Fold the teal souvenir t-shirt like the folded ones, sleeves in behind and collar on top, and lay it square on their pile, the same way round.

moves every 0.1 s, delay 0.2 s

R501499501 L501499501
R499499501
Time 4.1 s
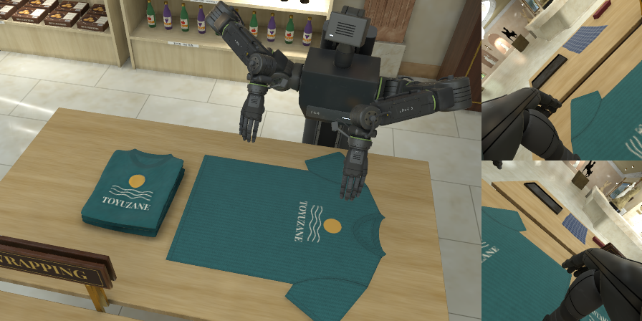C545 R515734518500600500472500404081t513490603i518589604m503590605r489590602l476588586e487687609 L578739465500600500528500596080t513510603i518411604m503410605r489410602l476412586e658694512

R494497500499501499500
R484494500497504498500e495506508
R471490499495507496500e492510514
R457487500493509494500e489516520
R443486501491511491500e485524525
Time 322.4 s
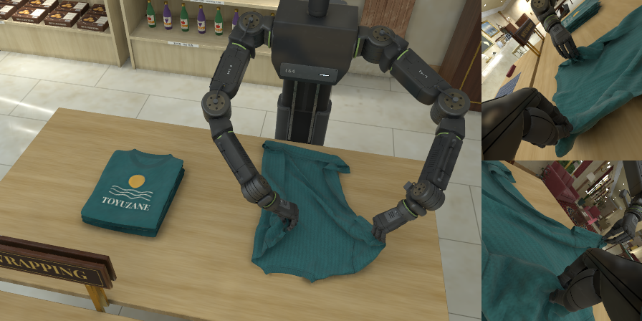C545 R543796471510599490600490501000t513530605i519543606m503541607r489538602l477540592e484724533 L609781451500600500599500516000t511462604i518460605m503459607r489462602l476460592e660708514

hold
hold
R499499502500499500500
hold
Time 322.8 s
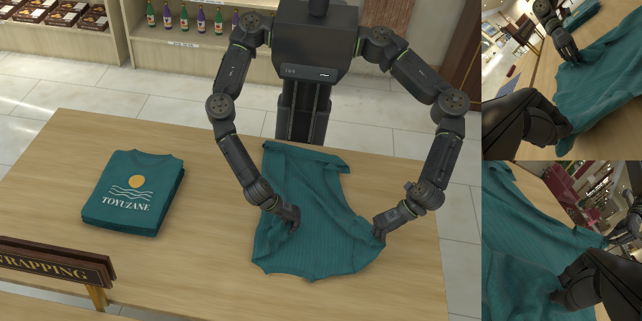C545 R545797471511599490599490502000t513530605i519543606m503541607r489538602l477540592e487726533 L609781451500600500599500516000t511462604i518460605m503459607r489462602l476460592e660708514

hold
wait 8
R501500501e504498497
R503500501499499499500
R506501500499498499500
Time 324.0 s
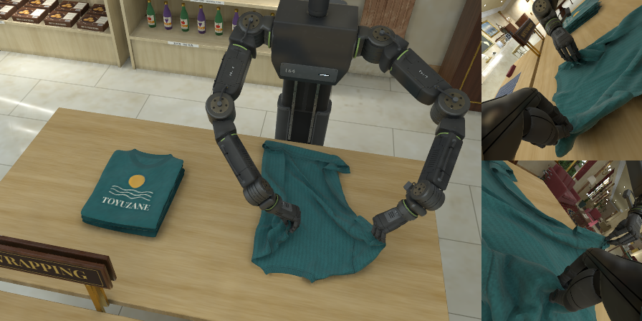C545 R545797471511599490599490503000t513530605i519543606m503541607r489538602l477540592e487726532 L609781451500600500599500516000t511462604i518460605m503459607r489462602l476460592e660708514

R508503501499497498500
R509505501498496498500
R510506501498496498500
R509506501498496498500
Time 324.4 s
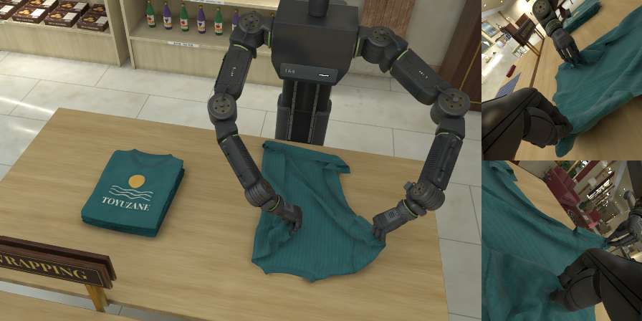C545 R546798470512599489599489505000t513530605i519543606m503541607r489538602l477540592e489726532 L609781451500600500599500516000t511462604i518460605m503459607r489462602l476460592e660708514

R508507501498497498500
R507508501
R506508500
R506508501
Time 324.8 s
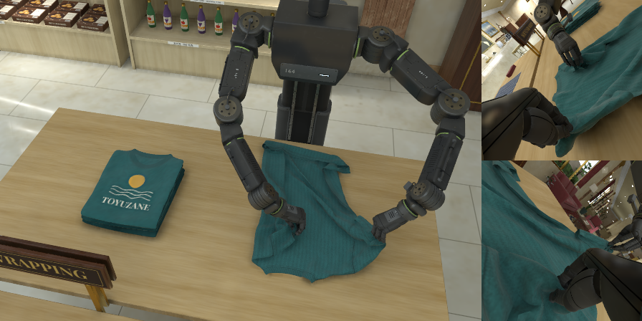C545 R550801470515598488599486510000t514530605i519543606m503541607r489538602l477540592e494728531 L609781451500600500599500516000t511462604i518460605m503459607r489462602l476460592e660708514

R505509501
R504508502
R502506501
hold
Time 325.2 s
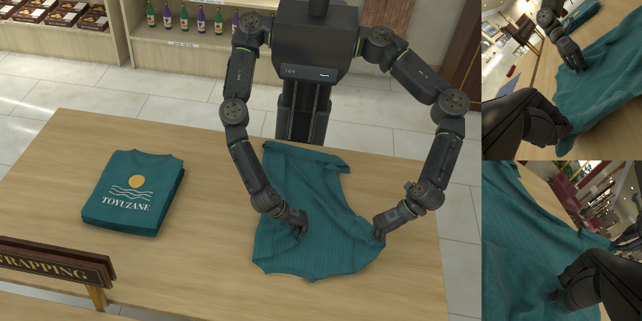C545 R552804470515598487598486510000t514530605i519543606m503541607r489538602l477540592e498730531 L609781451500600500599500516000t511462604i518460605m503459607r489462602l476460592e660708514

hold
hold
hold
hold
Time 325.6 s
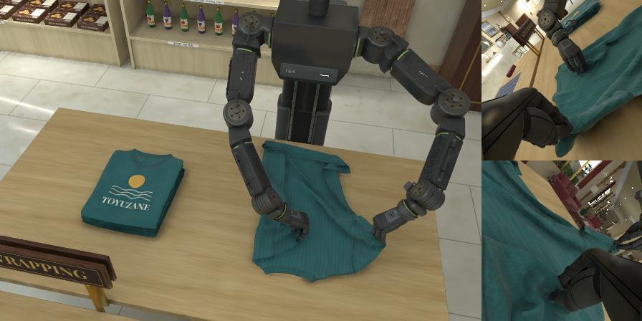C545 R553806469515598487598486510000t514530605i519543606m503541607r489538602l477540592e501731531 L609781451500600500599500516000t511462604i518460605m503459607r489462602l476460592e660708514

hold
R499498502
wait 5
R500499502500499500500t503532483i497482491m501491494r500503501l499502501
R501499502t501514493i499501499m500505498r499511502l497510502
R502499502t499490499i500517500m500520500r498523502l499523501
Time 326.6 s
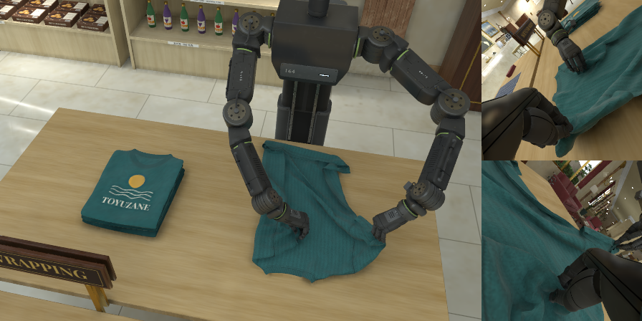C545 R553805469515598487598486510000t514530605i519543606m503541607r489538602l477540592e501731531 L609781451500600500599500516000t511462604i518460605m503459607r489462602l476460592e660708514

R502498502t499480500i500522500m500526501r500523500l500525500
R502498502t499475501i499521499m502521499r500519499l502518499
R502498502t500484501i499512499m501511499r502509498
R502498501t500494500m501502498r501505499l502505499
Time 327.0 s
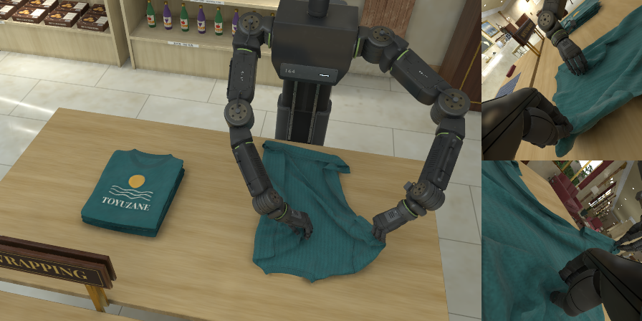C545 R553805469515598487598486511018t513526604i518556606m502557607r488557604l475559594e502731531 L609781451500600500599500516000t511462604i518460605m503459607r489462602l476460592e660708514

R502498501t500499500l501503499
R502498501t500501500m500499500
R502498501
R502498501
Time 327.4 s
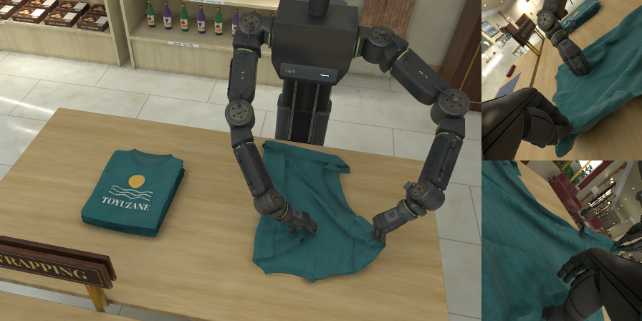C545 R554805469515598487598486511045t513510604i517568605m503567605r489567602l477569592e503731531 L609781451500600500599500516000t511462604i518460605m503459607r489462602l476460592e660708514

R502498501
R502498502
R502498502
hold
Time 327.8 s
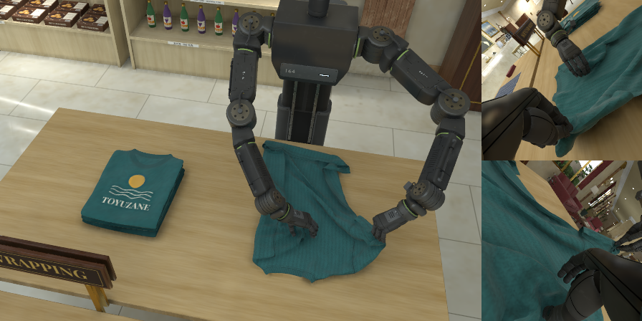C545 R555805469515598487598486511044t513511605i517568605m503567605r489567602l477569592e504731531 L609781451500600500599500516000t511462604i518460605m503459607r489462602l476460592e660708514

hold
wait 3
R500497502
R500496502
R501493502
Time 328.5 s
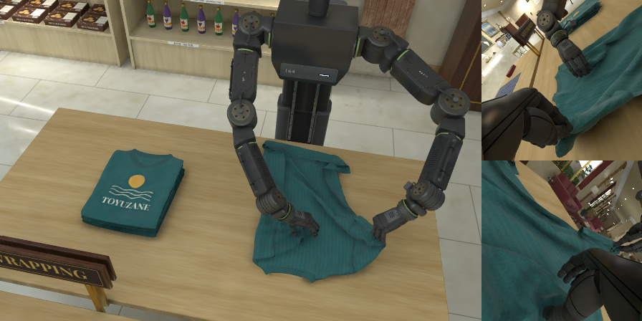C545 R556805469515598487598486511044t513511605i517568605m503567605r489567602l477569592e504731531 L609781451500600500599500516000t511462604i518460605m503459607r489462602l476460592e660708514

R502490502 L499498502
R503486501
R504482501
R503479502 L499498501
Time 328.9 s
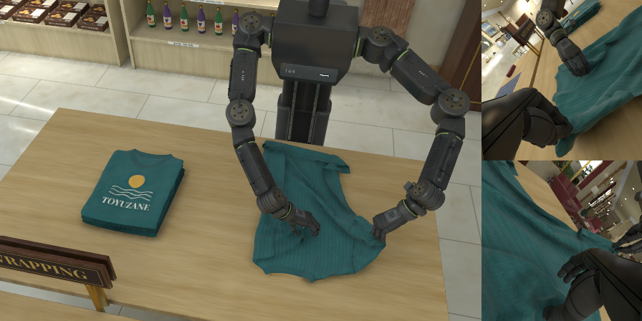C545 R556803469515598487598486511044t513511605i517568605m503567605r489567602l477569592e503730531 L609781451500600500599500516000t511462604i518460605m503459607r489462602l476460592e660708514

R502477503500501500500e486486494 L498497501
R500476503501503501500 L497497502500501499500
R497475504502505501500 L496496502500502499500
R491473505502507502500 L495495503500503499500
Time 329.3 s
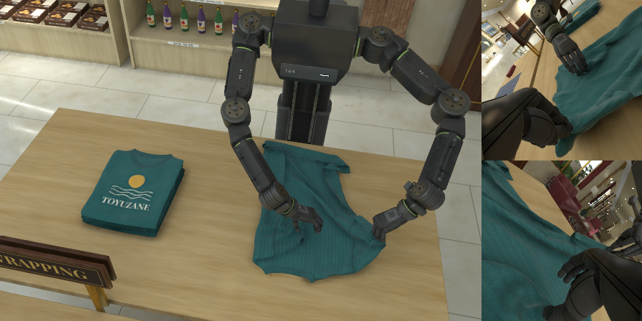C545 R558797468515598487598486511044t513511605i517568605m503567605r489567602l477569592e498727530 L609780451500600500599500516000t511462604i518460605m503459607r489462602l476460592e661708514

R485472507503508502500 L493494503499503500500
R478472510503509503500 L491493503499503500500
R473473512503509503500 L489492503500503500500
R469474513503509503500 L488492504500504500500
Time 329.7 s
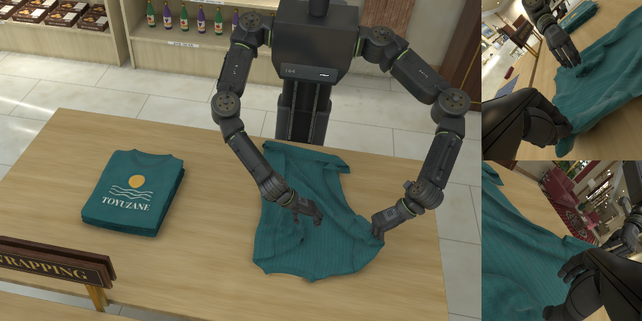C545 R556789470512599488599488504044t513511605i517568605m503567605r489567602l477569592e489720529 L608779451501600500599499513000t511462604i518460605m503458607r489462602l476460592e660707514

R467476513504509503500e465475508 L487492504500504500500
R466479513504510503500e467477510 L487493504500504500500
R466481514504510502500e469478511 L487494504500504500500
R467484514503510502500e470479513 L486494505500505500500
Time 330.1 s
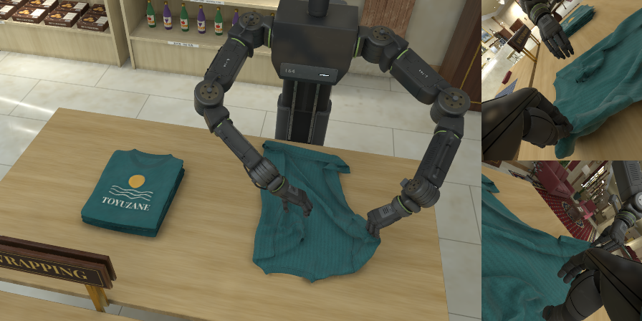C545 R546780474507599491599492492044t513511605i517568605m503567605r489567602l477569592e476712531 L604777452500600500600500509000t511461604i518460605m503458607r489462602l476460592e659707513

R468486514502510501500 L486495505499505501500
R468487514502510501500 L485495505499505501500
R467488515502510501500 L485495504499505501500
R465488516502510501500 L484495505499505501500
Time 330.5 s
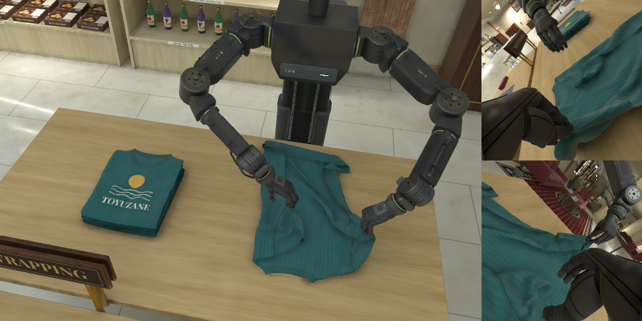C545 R535774479504600494598495480044t513511605i517568605m503567605r489567602l477569592e466704536 L600775453500600500600500504000t511461604i518460605m503458607r489462602l476460592e658706512

R464489517502510501500 L483495505499506501500
R464489517502511501500e475485523 L482495505499506501500
R464490517502511501500e476487525 L482495506499506501500
R465491517502511500500e478488525 L481495506499505501500
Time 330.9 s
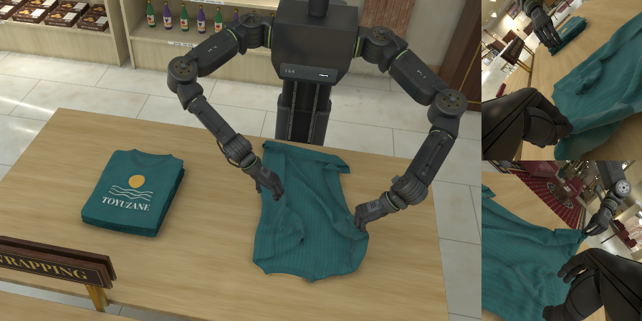C545 R524771484503600495595496469044t513511605i517568605m503567605r489567602l477569592e456700544 L595774455499600499600501498000t510461604i518460605m503458607r489462602l476460592e657707511

R465491518502510500500 L481496506499505501500
R466492518502510501500 L480497506499505500500
R467493517502510501500 L479497506499506501500
R469495516502510501500 L478497507500506501500
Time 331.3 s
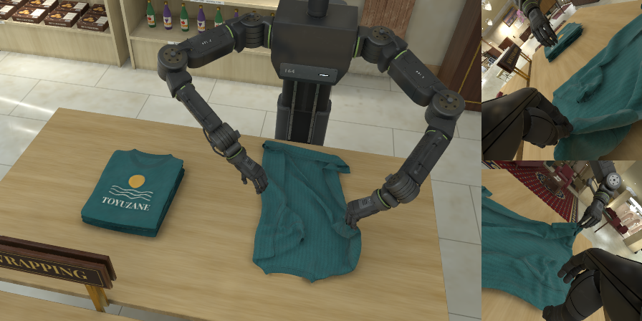C545 R512768490502600497590497457044t513511605i517568605m503567605r489567602l477569592e448695554 L588773456498600498600502492000t510461604i518460605m503458607r489462602l476460592e654707510

R471496516502511501500 L478498507500506501500e487500493
R473497516502510501500 L477498507499506501500e486499492
R475498515501510501500 L476499507499506501500
R477498515501509500500 L473503508498507502500
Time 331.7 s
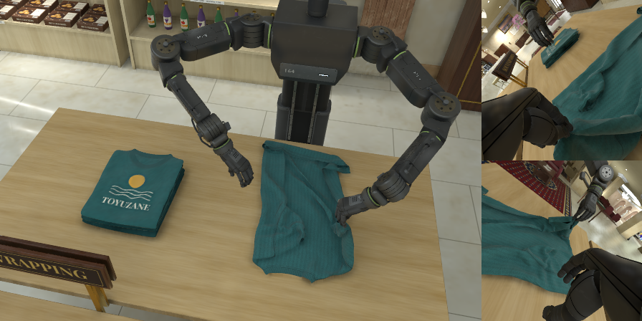C545 R501766496501600499584499446044t513511605i517568605m503567605r489567602l477569592e442693564 L581772459497600498599503485000t510461604i518460605m503458607r489462602l476460592e651707508

R478499516500508500500 L471506509498508502500
R479499516500508500500 L469511510498509503500
R480500515500508500500 L467514510498509503500
R482500514500508500500 L467517510498509503500
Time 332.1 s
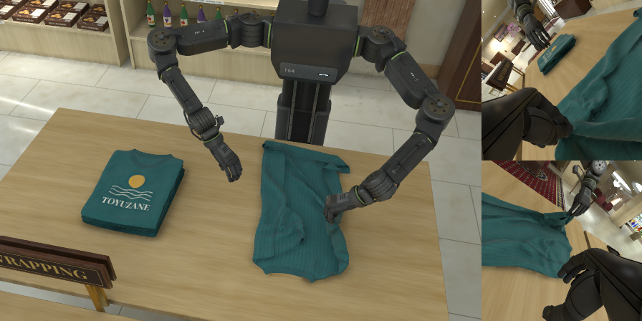C545 R493765501500600500578500437044t513511605i517568605m503567605r489567602l477569592e439692573 L572773461495600496597504477000t510461604i518460605m503458607r489462602l476460592e646708506

R485499512500508500500 L467519510498509503500
R489499509500507501500 L470520509498508503500e473514495
R493499506501505500500 L472521509499507503500
R496500503501503500500 L476522508499506502500
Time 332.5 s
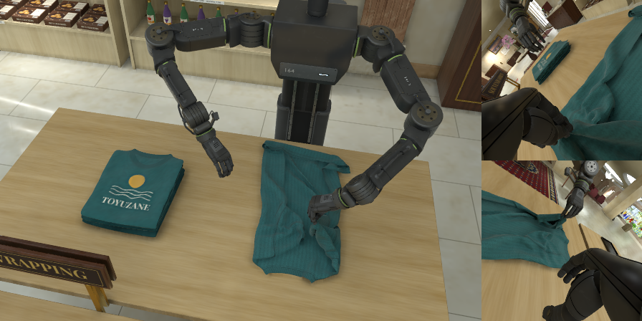C545 R487765506500600499571499430044t513511605i517568605m503567605r489567602l477569592e437692581 L561778464491599495594507467000t510461604i518460605m503458607r489462602l476460592e638713504

R497499502500502500500 L479522507499506501500
L482522506499505501500
R499499501 L485520506499504501500
L488518505499503501500
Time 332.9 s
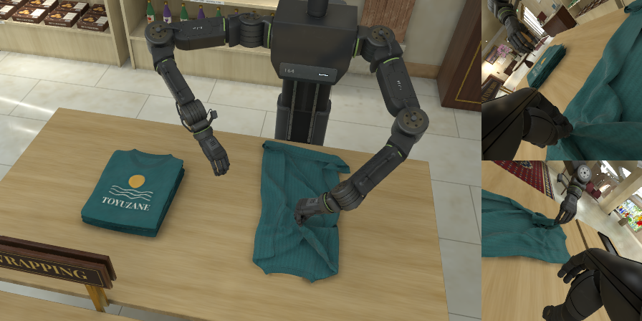C545 R485765507500600500568500427044t513511605i517568605m503567605r489567602l477569592e436692584 L552786467488599495591509460000t510461604i518461605m503458607r489462602l476460592e629718504

L490516504499503501500
R501499501500501500500 L493514503
L494511503
L497508503500501501500
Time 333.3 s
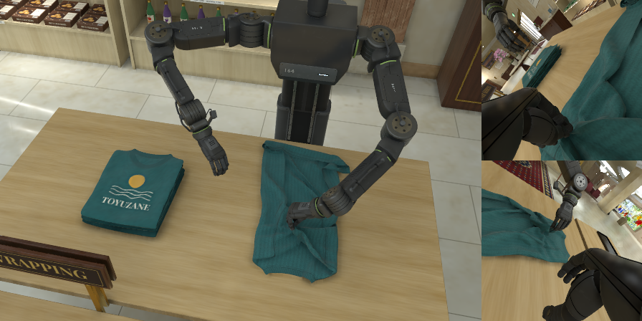C545 R484765507500600500568500426044t513511605i517568605m503567605r489567602l477569592e436692584 L547792469487599495589509456000t510461604i518461605m503458607r489462602l476460592e623722505

hold
L500502502
hold
hold
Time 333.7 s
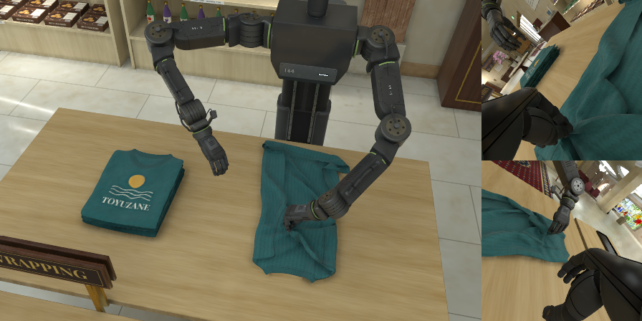C545 R484765507500600500567500426044t513511605i517568605m503567605r489567602l477569592e436692585 L545796470486599495588510455000t510461604i518461605m503458607r489462602l476460592e620725506

L501499501
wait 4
R502500501 L503499501
R503500501
hold
hold
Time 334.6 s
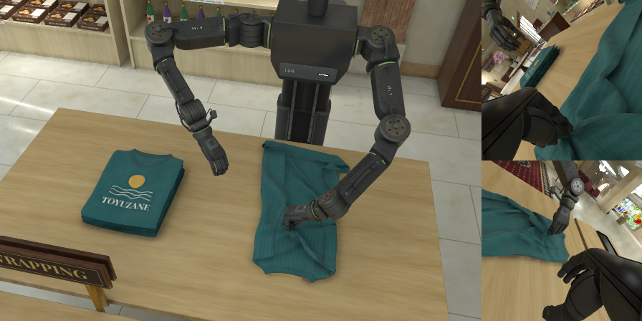C545 R484765507500600500567500426044t513511605i517568605m503567605r489567602l477569592e436692584 L545796470486599495588510455000t510461604i518461605m503458607r489462602l476460592e619725506

hold
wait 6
L500499501
L498500500
L495500500
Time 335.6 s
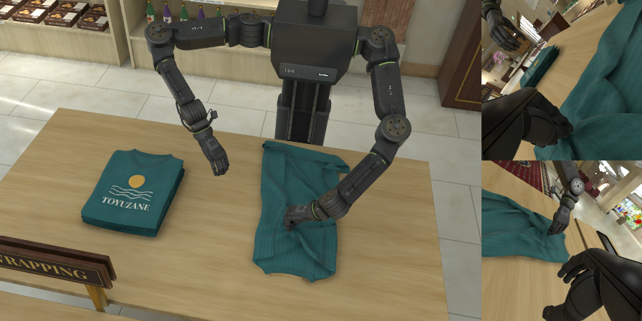C545 R485765507500600500567500426044t513511605i517568605m503567605r489567602l477569592e436692584 L546796470486599495588510455000t510461604i518461605m503458607r489462602l476460592e620725506

L492501500
L490501500499499500500
L490502500
L490503500
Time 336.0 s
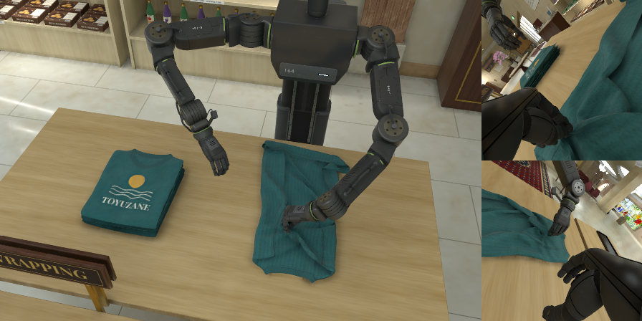C545 R485765507500600500567500426044t513511605i517568605m503567605r489567602l477569592e436692584 L544796469486599496588510455000t510461604i518461605m503458607r489462602l476460592e618725506

L491503500500499500500
L491504500
L492504500500499500500
L492505500
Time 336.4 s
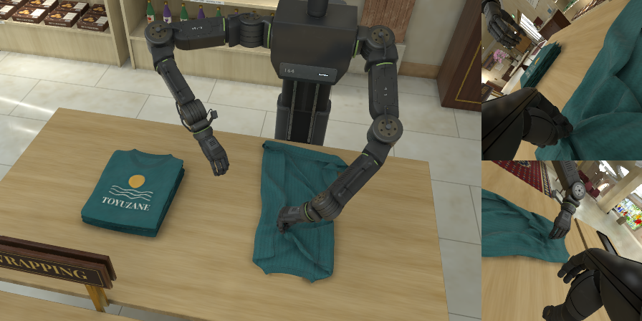C545 R484765507500600500567500426044t513511605i517568605m503567605r489567602l477569592e436692584 L540798469486599495589510456000t510461604i518461605m503458607r489462602l476460592e614726506

L493506500
L493507501
L494507501
L496506501
